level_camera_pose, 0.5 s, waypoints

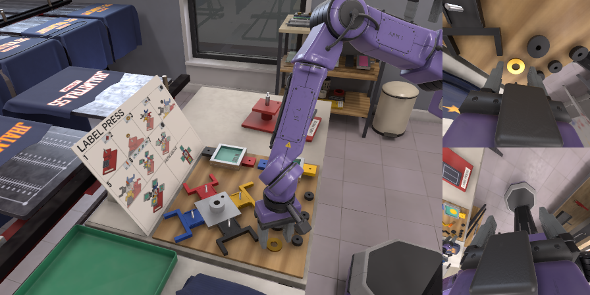R 616 303 1061, 0 100 0, 94 0 35, 94. L 108 657 514, 0 100 0, 96 0 27, 53. Base. Camera 693, -2 59 81, 100 4 0
R654576515500600500594500535094 L527664378500600500596500527053 B500500500

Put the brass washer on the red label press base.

L527668378500600500596500528053
